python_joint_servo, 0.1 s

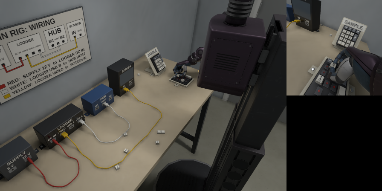R joints -61 59 22 105 90 -15 -2, 273 -390 34, 10 39 -91, 97 -23 0, 6, tips 15 25 91, 15 50 92, 5 36 60, -8 34 54, -18 33 49. Torso joints 738. Base. Camera 74 677 730, 29 -72 -63, -92 -38 0
arm.servo_j([-1.057, 1.026, 0.377, 1.840, 1.579, -0.266, -0.043])
arm.gripper.move(0.006)
arm.move_thumb(0.015, 0.025, 0.091)
arm.move_index(0.015, 0.050, 0.092)
arm.move_middle(0.005, 0.036, 0.060)
arm.move_ring(-0.008, 0.034, 0.054)
arm.move_little(-0.018, 0.033, 0.049)
torso.move(0.738)
base.move(0.000, 0.000, 0.000)

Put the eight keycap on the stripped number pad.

arm.servo_j([-1.053, 1.017, 0.376, 1.839, 1.553, -0.263, -0.014])
arm.gripper.move(0.005)
arm.move_thumb(0.015, 0.024, 0.090)
arm.move_index(0.016, 0.048, 0.091)
arm.move_ring(-0.008, 0.034, 0.053)
arm.move_little(-0.017, 0.033, 0.049)
base.move(0.000, 0.000, -0.001)
